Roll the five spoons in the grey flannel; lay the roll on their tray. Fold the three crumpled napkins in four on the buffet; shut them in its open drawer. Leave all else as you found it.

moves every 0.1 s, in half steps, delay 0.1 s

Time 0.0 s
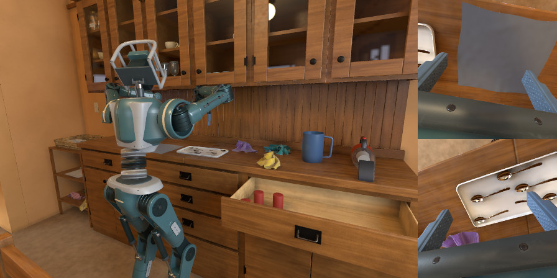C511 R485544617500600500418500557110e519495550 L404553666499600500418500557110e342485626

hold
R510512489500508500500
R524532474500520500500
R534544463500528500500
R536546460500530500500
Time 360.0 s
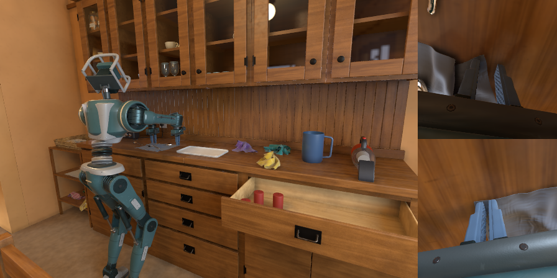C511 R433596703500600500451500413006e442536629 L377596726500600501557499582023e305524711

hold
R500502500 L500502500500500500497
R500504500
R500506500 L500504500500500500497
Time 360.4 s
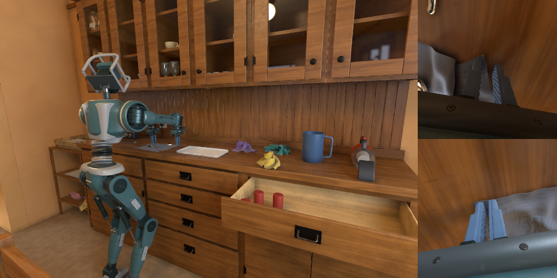C511 R433597703500600500451500413006e442536629 L377597726500600501557499582017e305524711

R500506500 L500504500
L500504500500500500497
R500504500 L500504500
R500506500 L502504501500500500497
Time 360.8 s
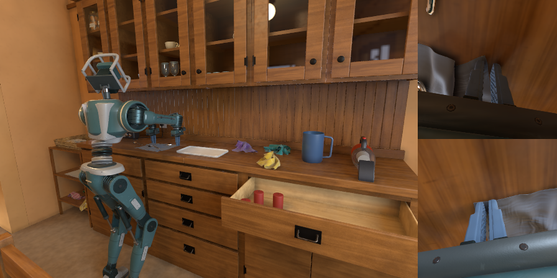C511 R433597703500600500451500413006e442537629 L377597726500600501557500582012e305524711

L503506504
R500508500 L504506506500500500497
L503504508
R502506501 L504504509500500500508
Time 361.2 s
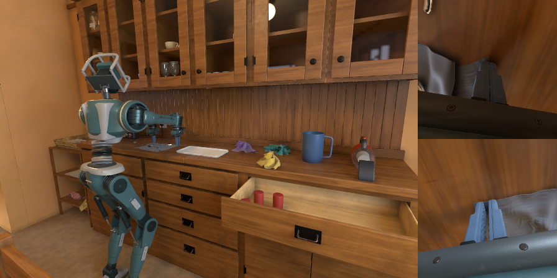C511 R433598703500600500451500413006e442537629 L377597727500600501557499582000e306524711

L505504512
R502506501500500500500 L507506513
R504506502 L506504514
L506504514
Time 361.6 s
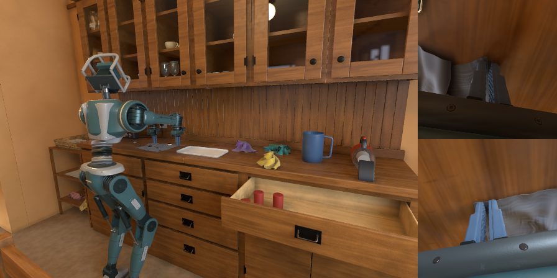C511 R433598703500600500451500413006e442537629 L379597729500600501557499582006e308525710

R504504502 L507506517
L509506518
R504506502 L509506518
R505506503 L509504518
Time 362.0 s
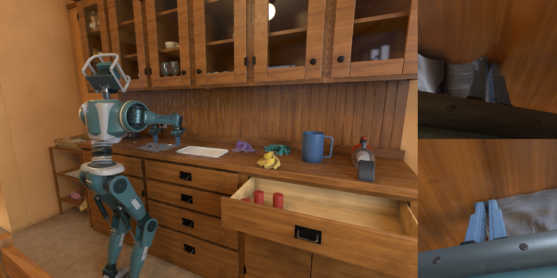C511 R433598703500600500451500413006e442537629 L380597733500600500556499583006e310525710

L507504517
R504504502 L509506518
R504506500 L507506517
L508504515
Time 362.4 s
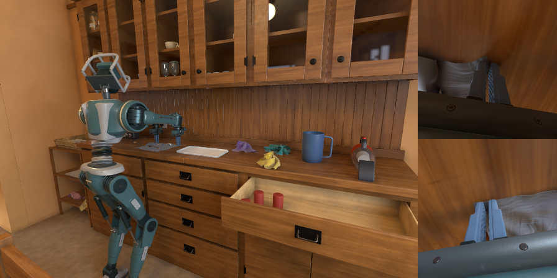C511 R434597704500600500451500413006e442536629 L382597736500600500556500583006e313526710

R504504502 L506504514
R504506502 L507504513
L505504512
L504506509
